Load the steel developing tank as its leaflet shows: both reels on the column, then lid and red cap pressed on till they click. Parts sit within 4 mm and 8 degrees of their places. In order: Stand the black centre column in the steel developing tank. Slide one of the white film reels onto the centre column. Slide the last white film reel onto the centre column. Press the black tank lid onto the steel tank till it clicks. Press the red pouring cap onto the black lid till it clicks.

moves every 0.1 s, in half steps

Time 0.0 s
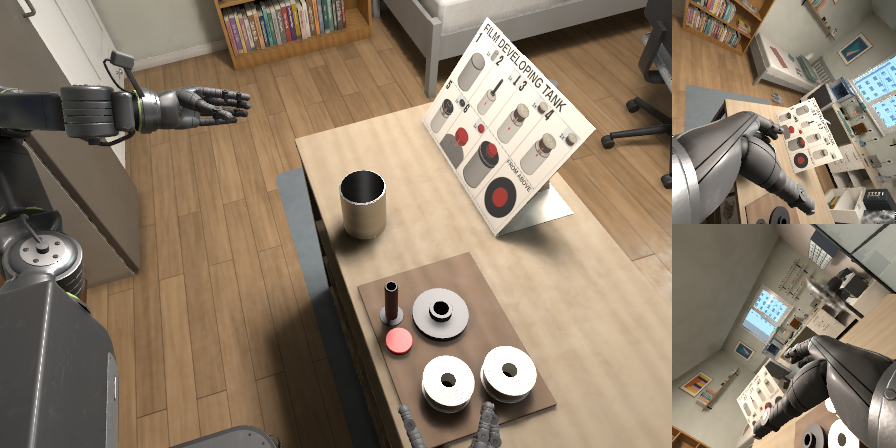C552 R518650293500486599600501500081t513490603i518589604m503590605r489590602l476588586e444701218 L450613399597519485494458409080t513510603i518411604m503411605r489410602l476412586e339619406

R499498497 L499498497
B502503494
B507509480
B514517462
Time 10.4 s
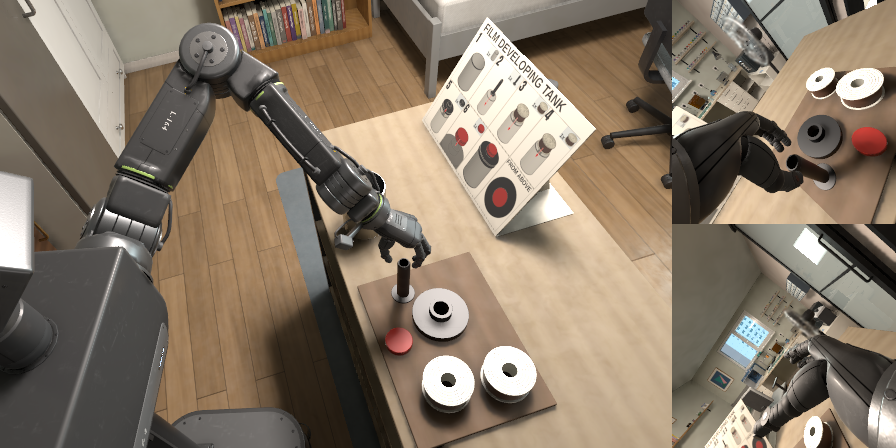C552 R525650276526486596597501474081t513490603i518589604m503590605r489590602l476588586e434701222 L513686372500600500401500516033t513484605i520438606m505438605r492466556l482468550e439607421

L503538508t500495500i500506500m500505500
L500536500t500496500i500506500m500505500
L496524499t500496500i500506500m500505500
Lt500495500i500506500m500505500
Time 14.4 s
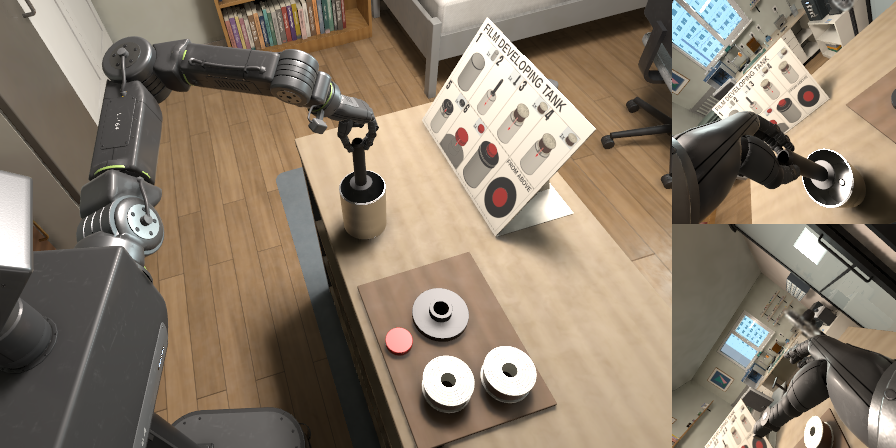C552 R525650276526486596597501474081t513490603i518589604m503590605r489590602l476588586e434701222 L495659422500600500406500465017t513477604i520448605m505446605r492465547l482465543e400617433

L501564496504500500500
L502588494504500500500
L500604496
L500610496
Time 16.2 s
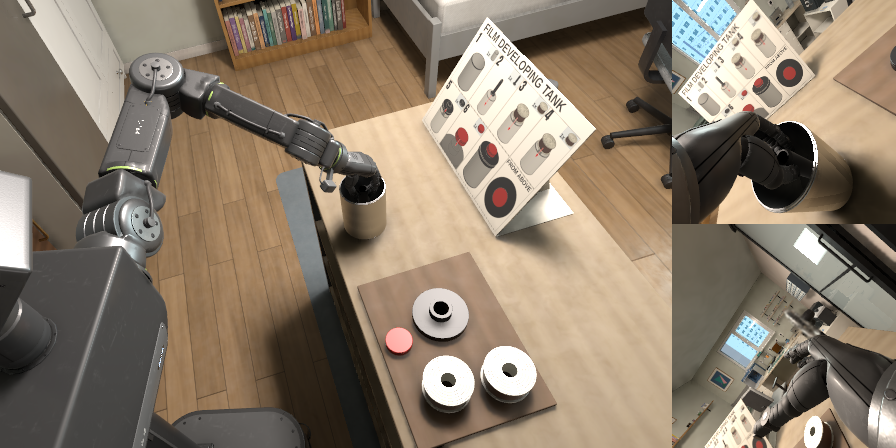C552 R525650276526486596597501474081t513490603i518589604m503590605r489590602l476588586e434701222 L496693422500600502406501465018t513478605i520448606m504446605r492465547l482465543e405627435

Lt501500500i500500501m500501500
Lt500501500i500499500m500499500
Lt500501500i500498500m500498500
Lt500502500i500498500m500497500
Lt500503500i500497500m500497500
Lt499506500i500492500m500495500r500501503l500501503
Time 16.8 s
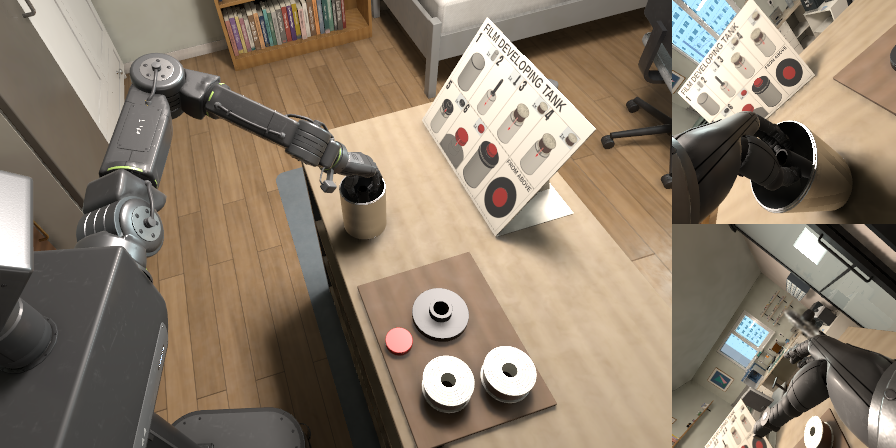C552 R525650276526486596597501474081t513490603i518589604m503590605r489590602l476588586e434701222 L496693422500600502406501465022t513480605i520446606m504443605r492465547l482465543e405627435

Lt499503500
Lm501497500r500502504l500501505
Lr500500505
Lr500500504
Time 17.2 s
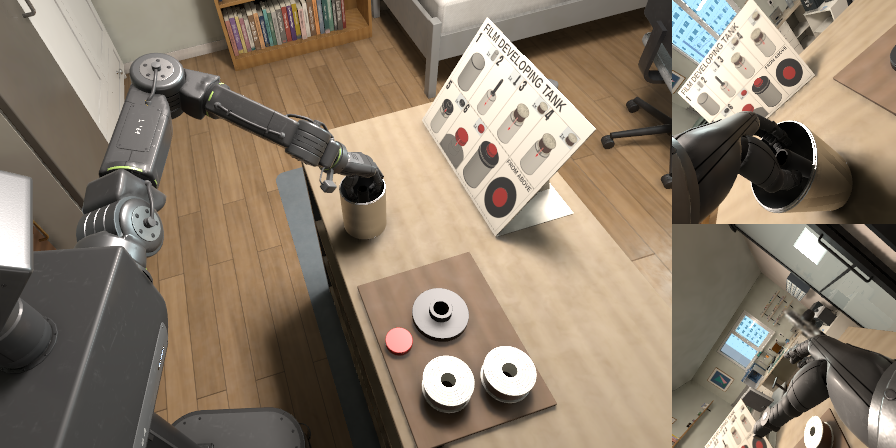C552 R525650276526486596597501474081t513490603i518589604m503590605r489590602l476588586e434701222 L496693422500600502406501465032t513483605i520439606m505439605r492467552l482466547e405627435

Ll500500501
L498490499r500500502l501501502
L498474499
L500446494
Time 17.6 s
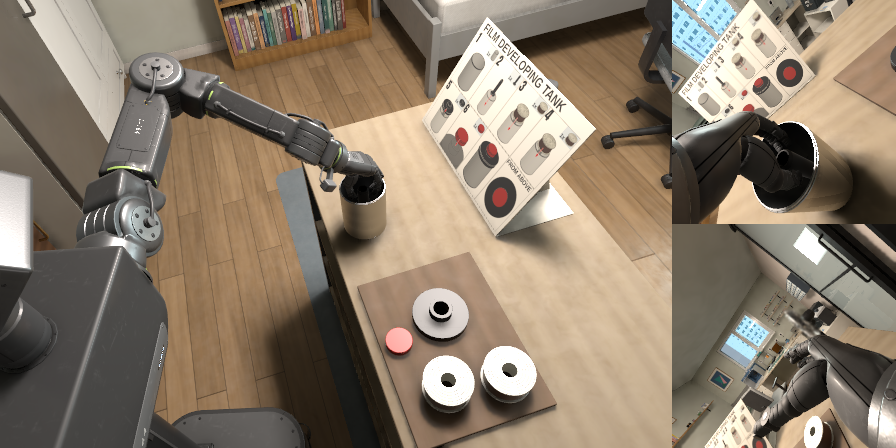C552 R525650276526486596597501474081t513490603i518589604m503590605r489590602l476588586e434701222 L496692422500600502406501465032t513483605i520438606m505438605r492466555l482467550e405627435

L502418484
L511418461494504498500
L522446431482510495500
L532482412471518491500t500504500i500496500m500496500
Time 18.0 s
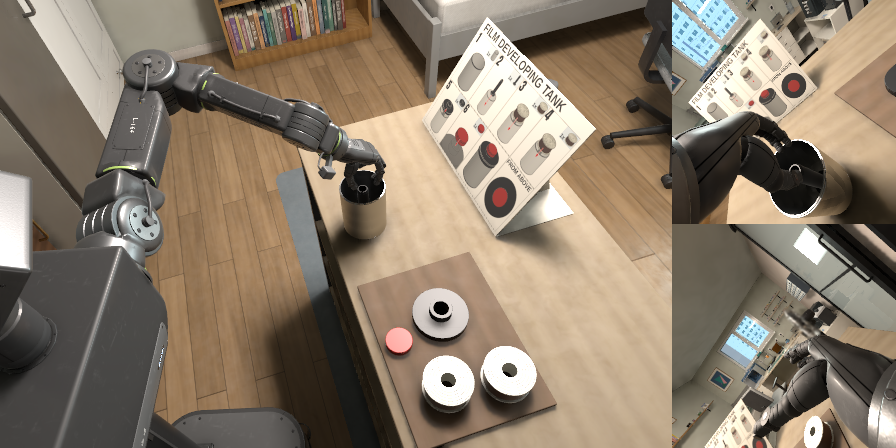C552 R525650276526486596597501474081t513490603i518589604m503590605r489590602l476588586e434701222 L497681418501600501406501466032t513483605i520438606m505438605r492466556l482467550e405626435

L537506403463522490500
L538514401459526489500
L538516397459528490500
L540518391461530491500
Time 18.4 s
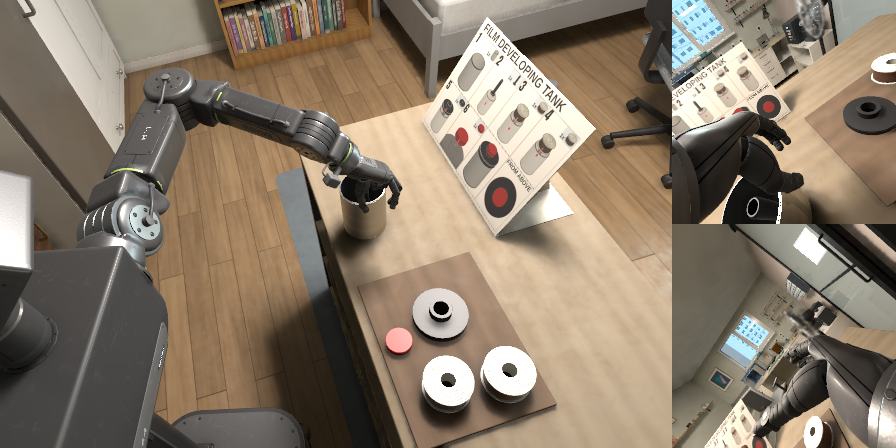C552 R525650276526486596597501474081t513490603i518589604m503590605r489590602l476588586e434701222 L504682400505598479402500479039t512487605i520435606m505435606r492466556l482467550e410637436

L545522382464532494500
L549524373469534497500
L552524366477534498500
L551522361490534498500
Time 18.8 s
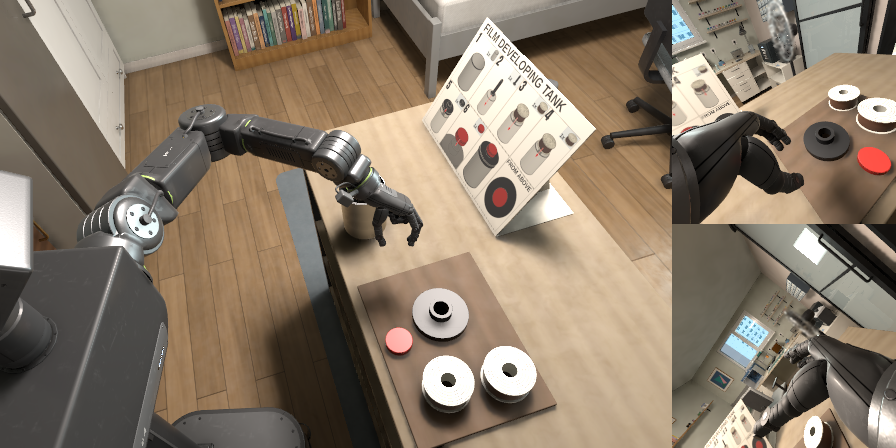C552 R525650276526486596597501474081t513490603i518589604m503590605r489590602l476588586e434701222 L511685383501593462400499495040t512487605i520435606m505435606r492466556l482467550e422656431

L552520359503536499500
L550520359514536497500
L550520360524536494500
L547518368531532491500e612522415
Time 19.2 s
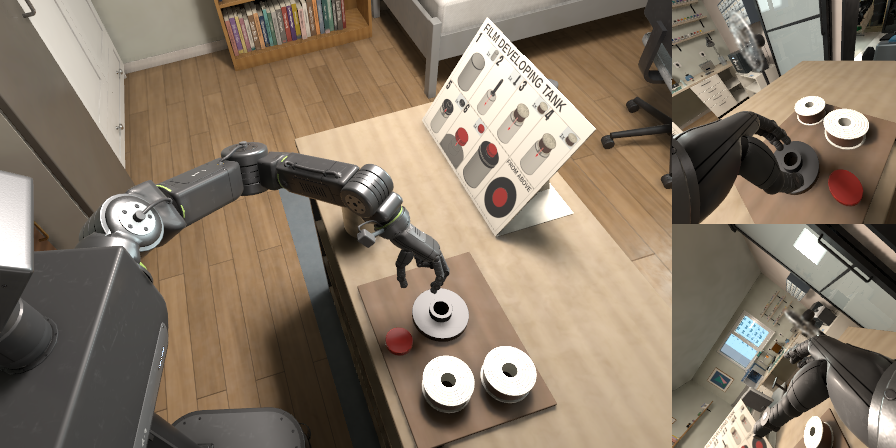C552 R525650276526486596597501474081t513490603i518589604m503590605r489590602l476588586e434701222 L520690358493593465402500517040t512487605i520435606m505435606r492466556l482467550e440670419

L542518375537530488500e606498421
L539518382539528487500e598480424
L536520390540526485500e590474423
L537526392535522486500e580484415
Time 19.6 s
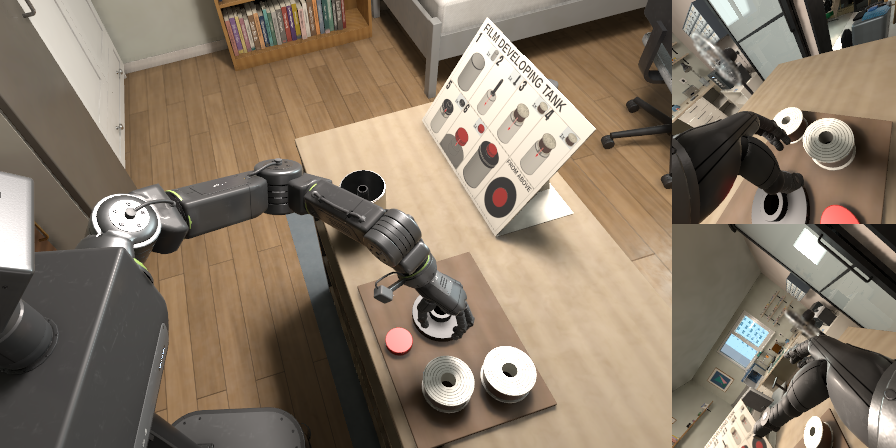C552 R525650276526486596597501474081t513490603i518589604m503590605r489590602l476588586e434701222 L527693339495599486406500534040t512487605i520434606m505434606r492466556l482467550e457668406

L537534392528518487500e569496409
L534540402519510490500e553508413
L525540424
L516532453
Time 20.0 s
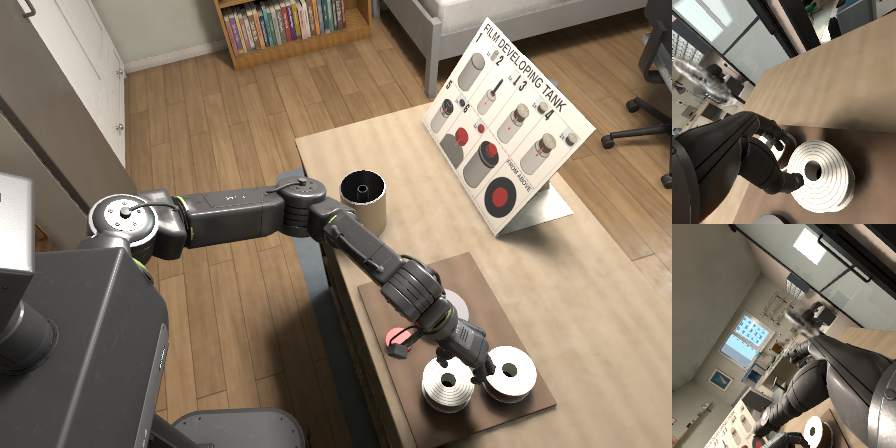C552 R525650275526486596597501474081t513490603i518589604m503590605r489590602l476588586e434701222 L533699323499600499409500541040t512487605i520434606m505434606r492466556l482467550e466668392

L506520479501500498500
hold
hold
hold
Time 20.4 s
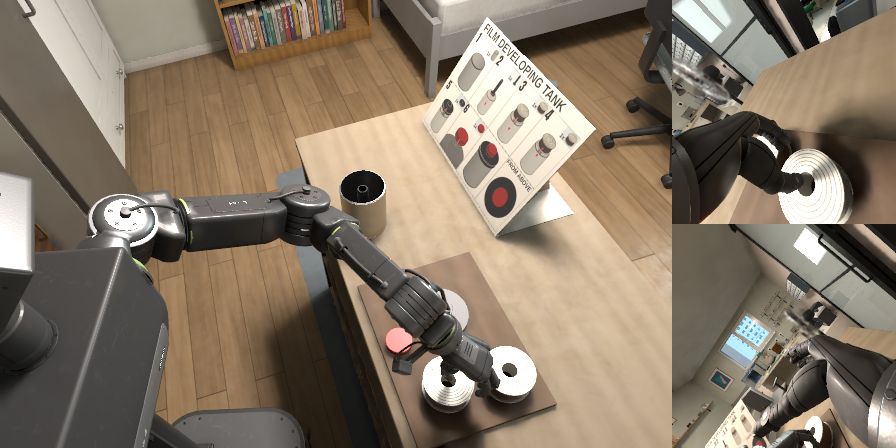C552 R525650275526486596597501474081t513490603i518589604m503590605r489590602l476588586e434701222 L534702320500600500409500541040t512487605i520434606m505434606r492466556l482467550e467669389

hold
hold
hold
L499498502
hold
hold
L499498502
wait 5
L497506501
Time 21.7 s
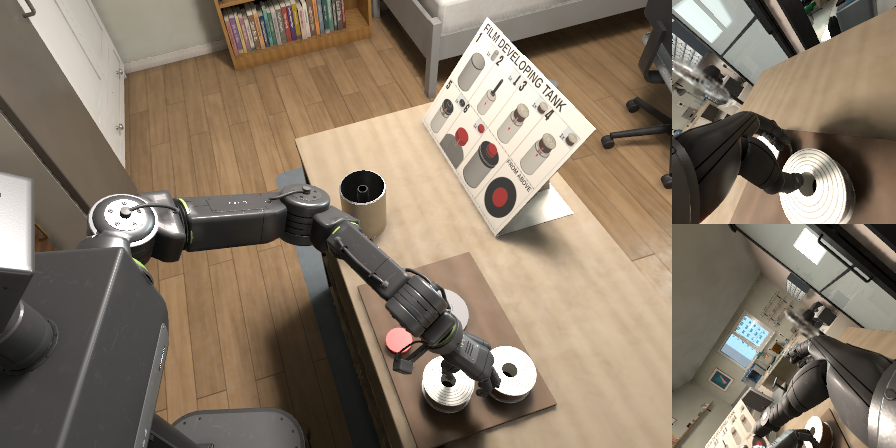C552 R525650275526486596597501474081t513490603i518589604m503590605r489590602l476588586e434701222 L535702321500600500409500541040t512487605i520434606m505434606r492466556l482467550e467669389

L497516503
L497526503
L497532503t500496500i500504500m500503500
L497530501t500494500i500506500m500506500
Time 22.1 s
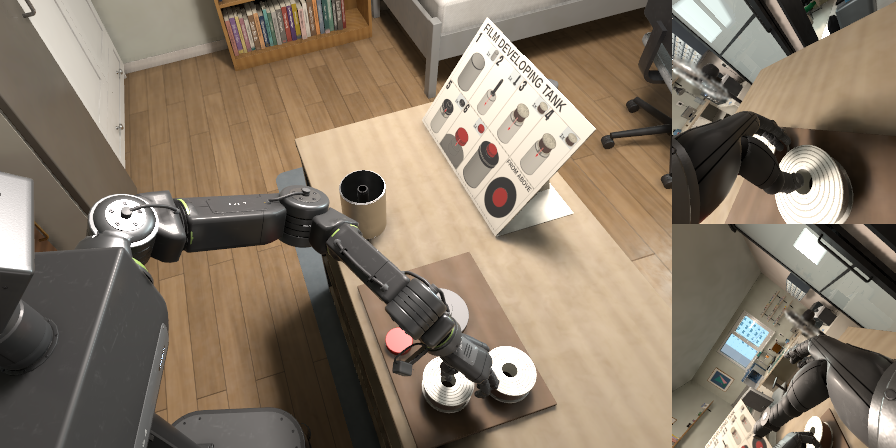C552 R525650275526486596597501474081t513490603i518589604m503590605r489590602l476588586e434701222 L535705321500600500409500541039t512486605i520435606m505435606r492466556l482467550e466671389

L497526501t500494500i500507500
L497516501t500495500i500507500m500506500
Lt500495500i500502500m500506500
Lt500496500m500506500
